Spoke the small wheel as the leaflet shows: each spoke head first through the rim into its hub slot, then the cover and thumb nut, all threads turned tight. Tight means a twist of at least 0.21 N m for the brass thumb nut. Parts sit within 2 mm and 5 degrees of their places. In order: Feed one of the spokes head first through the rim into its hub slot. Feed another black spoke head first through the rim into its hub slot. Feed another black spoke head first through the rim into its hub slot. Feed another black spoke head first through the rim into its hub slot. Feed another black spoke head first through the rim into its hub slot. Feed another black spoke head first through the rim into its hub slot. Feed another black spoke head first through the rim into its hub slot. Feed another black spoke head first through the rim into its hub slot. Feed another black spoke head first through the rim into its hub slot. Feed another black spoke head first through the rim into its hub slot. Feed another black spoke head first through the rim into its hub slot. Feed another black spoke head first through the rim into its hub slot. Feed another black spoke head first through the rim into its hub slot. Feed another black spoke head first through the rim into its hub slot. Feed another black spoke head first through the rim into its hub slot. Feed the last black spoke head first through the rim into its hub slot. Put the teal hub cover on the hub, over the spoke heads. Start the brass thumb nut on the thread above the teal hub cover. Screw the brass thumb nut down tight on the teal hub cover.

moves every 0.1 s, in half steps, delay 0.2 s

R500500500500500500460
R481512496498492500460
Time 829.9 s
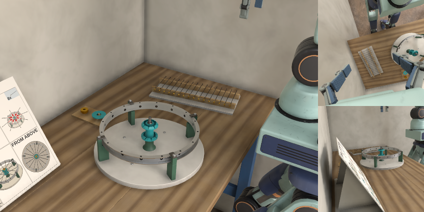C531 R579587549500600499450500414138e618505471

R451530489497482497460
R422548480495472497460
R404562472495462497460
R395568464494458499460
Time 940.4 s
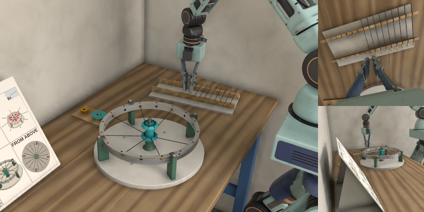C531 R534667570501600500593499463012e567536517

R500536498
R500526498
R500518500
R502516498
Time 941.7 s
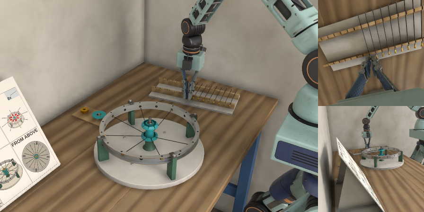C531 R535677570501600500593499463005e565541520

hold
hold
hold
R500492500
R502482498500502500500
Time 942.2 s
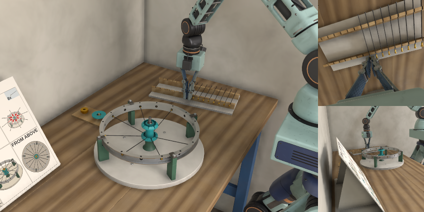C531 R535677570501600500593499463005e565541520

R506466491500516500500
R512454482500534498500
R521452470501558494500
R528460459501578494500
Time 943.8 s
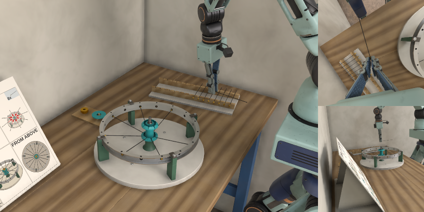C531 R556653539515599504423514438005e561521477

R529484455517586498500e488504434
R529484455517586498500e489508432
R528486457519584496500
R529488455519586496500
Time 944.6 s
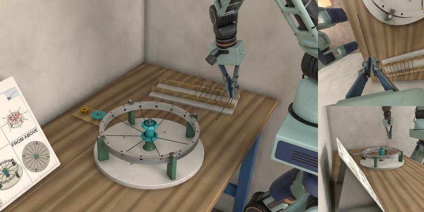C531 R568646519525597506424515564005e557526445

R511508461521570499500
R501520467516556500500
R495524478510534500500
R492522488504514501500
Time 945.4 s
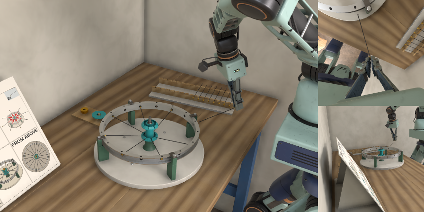C531 R569651509530595507475501597005e550541428

hold
R492502498
R484504496
R482506496
R482506496
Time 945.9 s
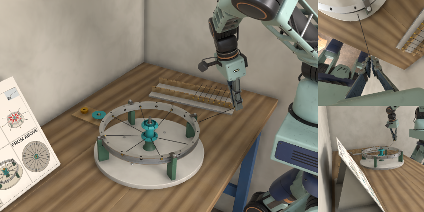C531 R569651509530595507474501597005e550541428

R483506494
R485506494
R490502498
hold
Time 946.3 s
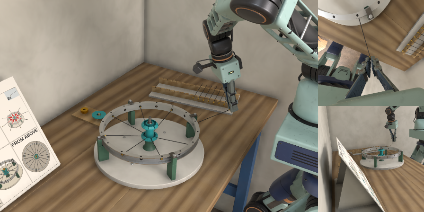C531 R565652508530595507474501597005e549543427

hold
hold
R479500495501500494500
R455500490503500486500
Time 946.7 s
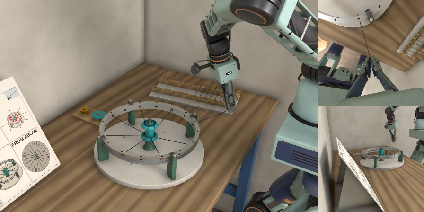C531 R563652508530595507474501597005e549543426

R438506484505500479500
R428512482505500477500
R426518481508500475500
R430524482508500475500
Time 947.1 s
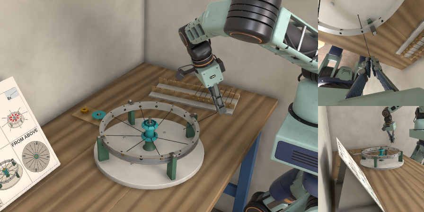C531 R551653505544589510474501597005e544555421

R446524486504500481500
R463520490501500488500
R481510496
R494504499500500500500
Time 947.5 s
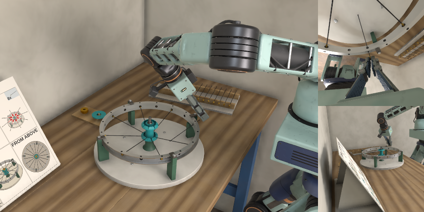C531 R539657502557581515474501597005e539567420

hold
hold
R500498500500500500510
R500498500500500500507
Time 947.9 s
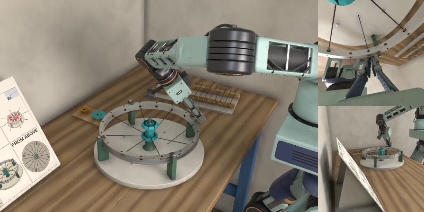C531 R538658501558580514475501597005e538570420

hold
hold
R498498500
R481488496
R461480491500500498500e495508503
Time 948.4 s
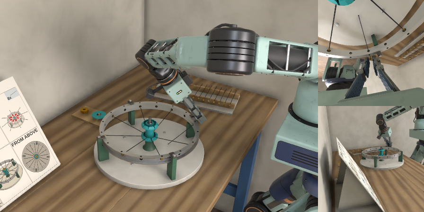C531 R538658501558580514475501597013e538569420

R451496489
R450520486500500498500
R457538490501502496500
R469546493
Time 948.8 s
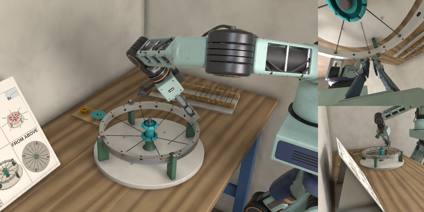C531 R529656499559580515474501597013e536573422

R492548498
R510542502500500500500
R512524503
hold
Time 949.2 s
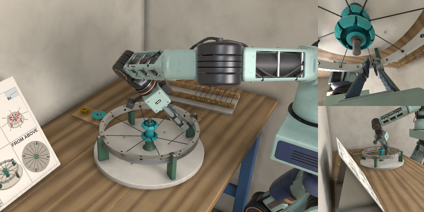C531 R525666498561578515475501597013e533580424

hold
hold
R500500500502500500487
hold
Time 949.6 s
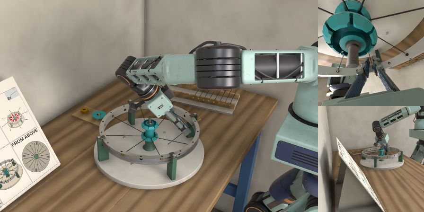C531 R526668498561578515475501597013e533580424

hold
hold
hold
hold
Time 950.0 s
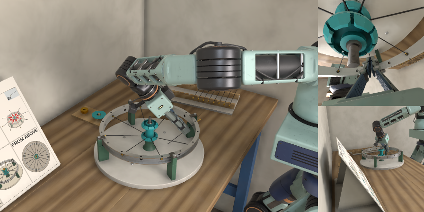C531 R526668498560578515475500597001e533580423

hold
hold
R498498500497500505500
R498496500495500511500
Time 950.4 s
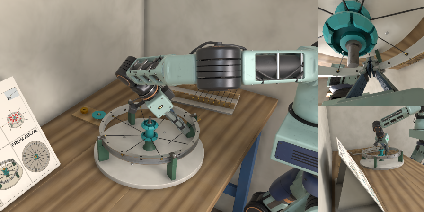C531 R526668498560578515475500597000e533580423

R498494500496500519500
R498492500494500525500e517458488
R498490500493500531500
R498490500492500533500
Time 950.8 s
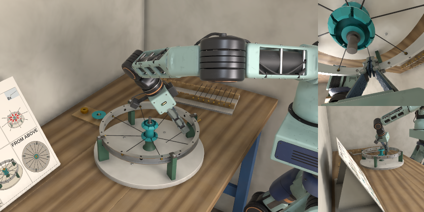C531 R525667498551585513475501597000e535575423

R498490500492500533500
R498490500490500533500
R500490500492500533500
R500490500493500529500
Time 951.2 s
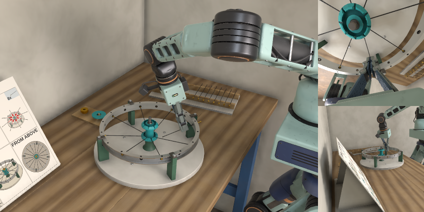C531 R525665498525597506475501597000e541558423

R491494496496500518500
R484498496498500508500
R481500496
R481502496
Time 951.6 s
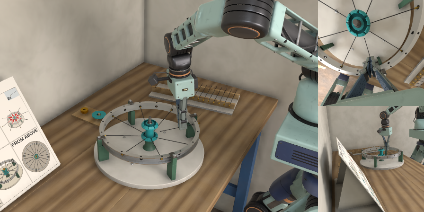C531 R523664497510599502475500597000e544550425

R485504494
R486504497501500496500
R490506498502500490500
R494508499503500488500
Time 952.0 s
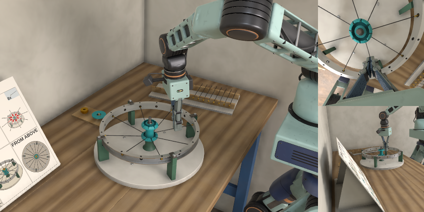C531 R520664497511599502475500597000e543552425

hold
R496502499500500500500
hold
hold
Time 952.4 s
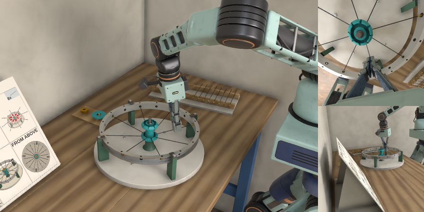C531 R520665497517598504475501597000e542555424

R496502499500500500510
R496502499500500500506
hold
R500500500
R500490502500496500500
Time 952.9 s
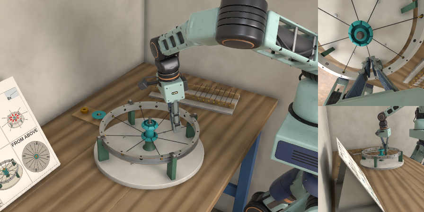C531 R519665496517598504475501597012e542556424

R497476505498490500500
R496466518494474501500e505478515
R496462536490448500500
R499468549488428499500
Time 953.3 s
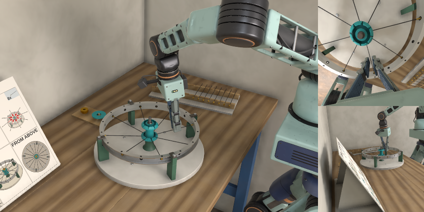C531 R519663497517598504472501596012e542554425

R502478556487418501500
R507482559485414501500e501458568
R509486558487414501500e503464566
R512488556487412501500e507464567
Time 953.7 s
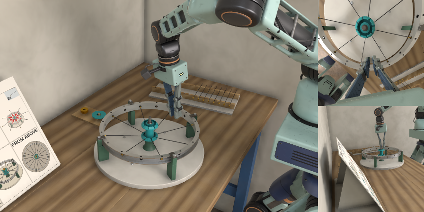C531 R519656507515599503429508570012e543545436

R516490557489412502500
R516492557489412502500
R519496553489412502500
R519498552491412502500
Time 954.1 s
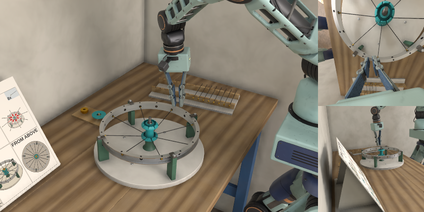C531 R521653520512599502401512510012e544537451

R519500552491414502500e517482561
R519502553491412502500e515486561
R519504552494412501500
R519504552493412503500
